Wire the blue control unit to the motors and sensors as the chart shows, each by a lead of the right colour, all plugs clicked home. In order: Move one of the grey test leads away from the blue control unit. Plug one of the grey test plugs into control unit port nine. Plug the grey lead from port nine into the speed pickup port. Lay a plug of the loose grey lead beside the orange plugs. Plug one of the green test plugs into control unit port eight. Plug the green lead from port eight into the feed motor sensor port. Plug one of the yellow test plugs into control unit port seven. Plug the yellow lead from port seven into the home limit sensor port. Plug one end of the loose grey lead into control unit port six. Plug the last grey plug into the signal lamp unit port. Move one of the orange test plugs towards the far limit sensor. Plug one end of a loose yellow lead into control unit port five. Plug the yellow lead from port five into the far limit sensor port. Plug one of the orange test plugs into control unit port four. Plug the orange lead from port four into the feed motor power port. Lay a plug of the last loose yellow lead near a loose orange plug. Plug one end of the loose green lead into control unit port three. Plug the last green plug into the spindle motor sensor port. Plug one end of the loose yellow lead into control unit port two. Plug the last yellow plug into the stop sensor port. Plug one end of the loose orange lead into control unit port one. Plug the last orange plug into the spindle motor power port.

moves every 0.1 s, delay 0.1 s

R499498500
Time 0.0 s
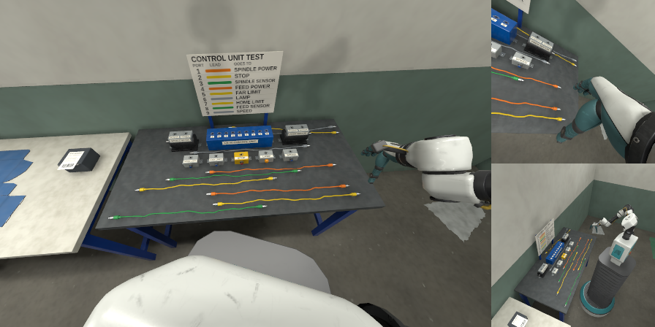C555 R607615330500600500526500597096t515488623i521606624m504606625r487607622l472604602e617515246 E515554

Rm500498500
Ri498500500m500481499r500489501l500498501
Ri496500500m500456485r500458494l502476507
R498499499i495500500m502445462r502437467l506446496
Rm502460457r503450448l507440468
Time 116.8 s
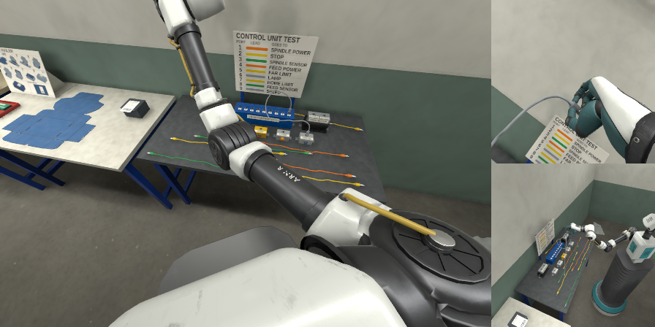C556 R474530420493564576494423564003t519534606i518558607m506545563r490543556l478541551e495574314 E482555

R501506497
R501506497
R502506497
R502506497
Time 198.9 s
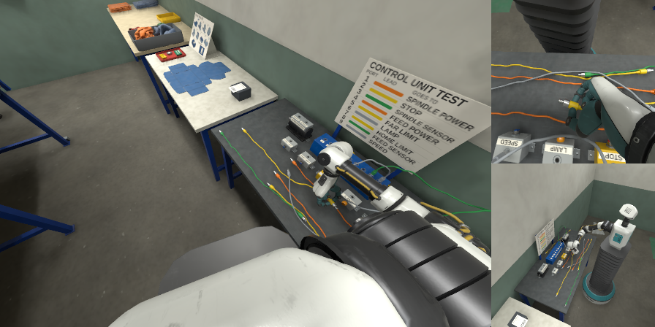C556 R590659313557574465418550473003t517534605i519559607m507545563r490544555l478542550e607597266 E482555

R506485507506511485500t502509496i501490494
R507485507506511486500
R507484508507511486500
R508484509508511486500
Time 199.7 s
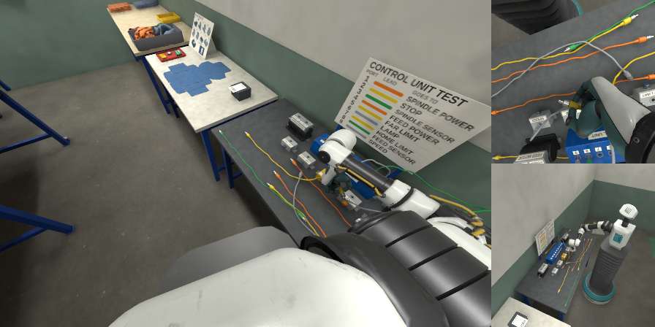C556 R598646319571555456443582510003t518534606i518559607m507545563r490544555l478542550e610592268 E482555

R511484511510511487500t502511495i502489493
R512484510510511487500t503513494i503487492
R513484511510510487500t503515492i504485490
R514484512510509487500t503518491i504483489
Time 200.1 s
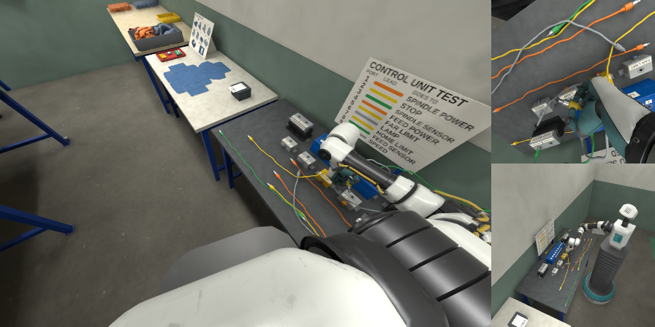C556 R604639323574547452463588530003t518534606i518559607m507545563r490544555l478542550e611589270 E482555

R514485512510510488500t503520489i504481487
R514485511511510488500t503522487i505479485
R515486512512509488500
R515487512512508488500t503523485i505478485
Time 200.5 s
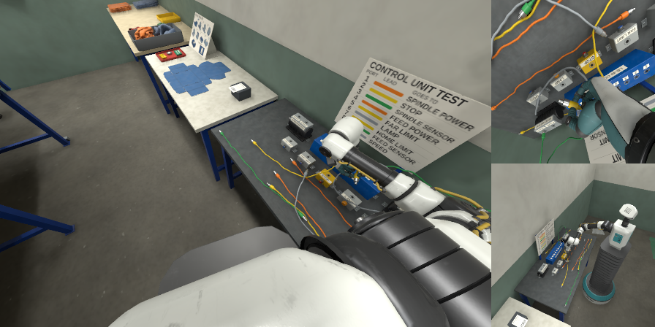C556 R611633329574541448487586549002t518535605i518558607m507545563r490544555l478542550e611589272 E482555

R515487513513508488500
R515488512513508488500
R516489512513508488500
R516491513514508489500
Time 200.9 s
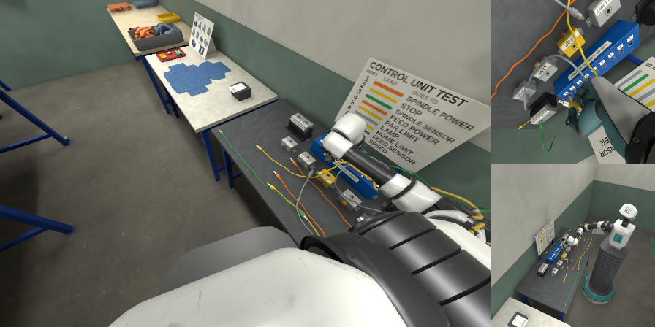C556 R617629333575539446505577563002t517535605i518559607m507545563r490544555l478542550e610590272 E482555

R516492513514507489500
R516493512514506489500
R516494512514506489500
R516496513515506489500
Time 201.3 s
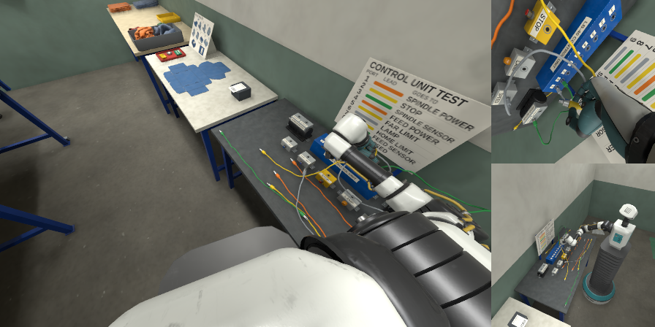C556 R626626339575538446526558577002t517535605i518559607m507545563r490544555l478542550e607595273 E482555

R516499513516505489500
R516501512516504489500
R515502512516504489500
R515505512516503490500
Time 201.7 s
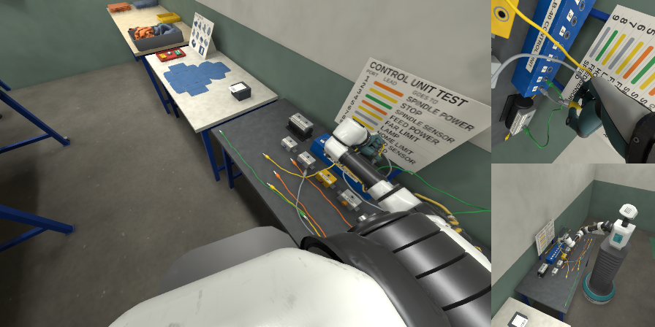C556 R632626344577538448538538585002t517535605i518559607m507545563r490544555l478542550e604598272 E482555

R515507511516502490500
R515510510517502490500
R513514510516502491500
R510520508513501493500
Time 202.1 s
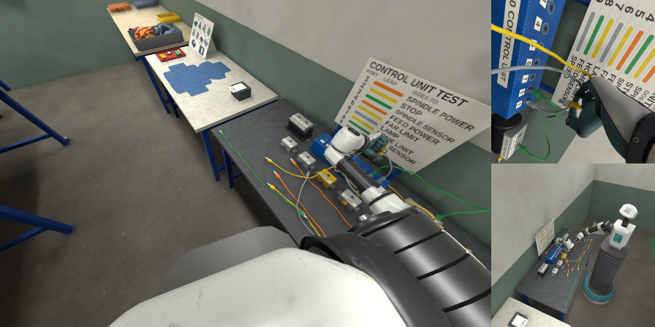C556 R640631350581538455546508589002t517535605i518559607m507545563r490544555l478542550e599605271 E482555

R507526506510500494500
R504530503
R500529501
R499524499t503520488i504480488m500500499
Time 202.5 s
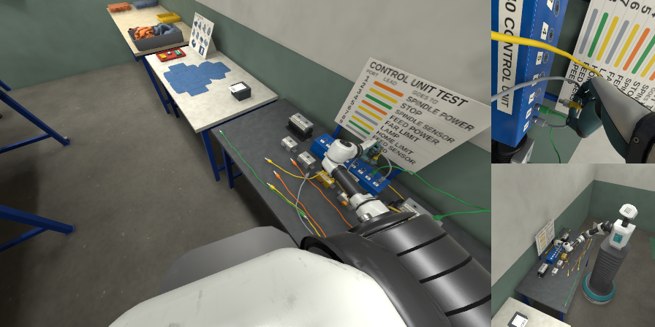C556 R642642352582538458546497589002t517535605i518559607m507545563r490544555l478542550e593611271 E482555

R499517499501500500500t502516491i503484491m500501498r500501499l500501499
R499508499t501511494i502488494
hold
Rt502511495m500499501r500499500l500499501
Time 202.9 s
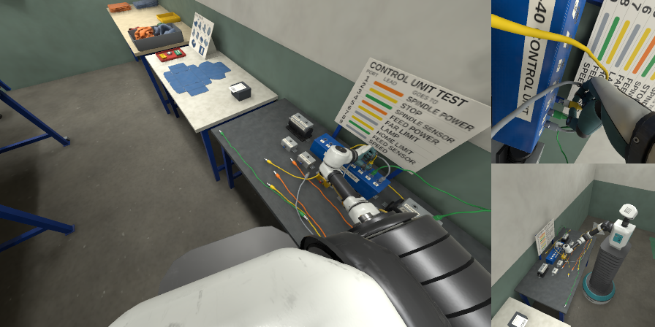C556 R642649352582538458546497589003t517534606i518559608m507546561r490544555l478543550e589614272 E482555

hold
hold
hold
hold
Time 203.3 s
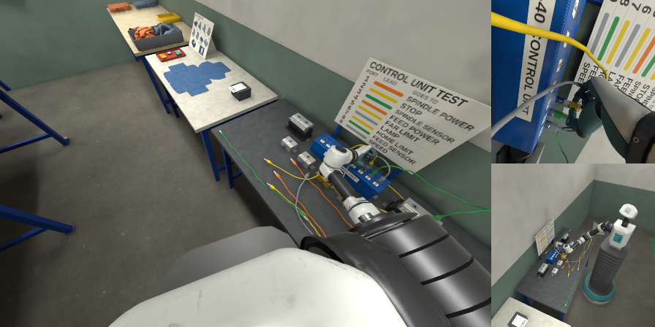C556 R642649352582538458546497589003t517534606i518559608m507545562r490543555l477542550e589614272 E482555

R500497500
hold
hold
R499498499
hold
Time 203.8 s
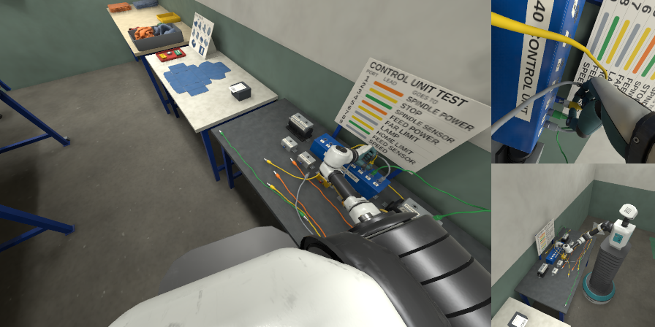C556 R642649352582538458546497589003t517534606i518559608m507545562r490543555l477542550e589614272 E482555

hold
R499501500502499499500
R498505500505499498500
R498506499505499498500
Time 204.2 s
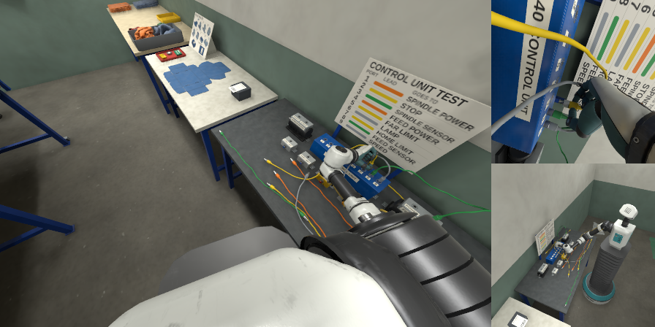C556 R642649352583538460545495589003t517534606i518559608m507545562r490543555l477542550e589614271 E482555

R499505499504499499500
R499504499
R499503500
R499503500
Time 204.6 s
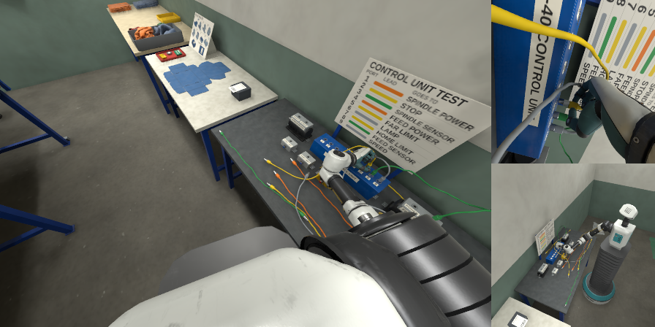C556 R642652351584539462545490589003t517534606i518559608m507545562r490543555l477542550e588615270 E482555

R499502500
Rt502513494i502487493m500500501r500500501l501500500
Rt503516492i503485491
Rt504518490i504483489
